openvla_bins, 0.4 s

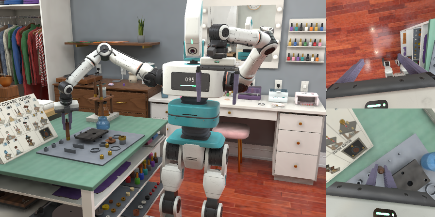R -561 110 1821, -12 86 50, 91 -10 39, 21. L 209 -34 1226, 0 97 25, -95 -8 31, 128. Base. Camera 654, 0 -97 -25

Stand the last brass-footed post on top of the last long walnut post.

127 96 122 128 128 128 26 128 128 128 128 128 128 255 128 128 128
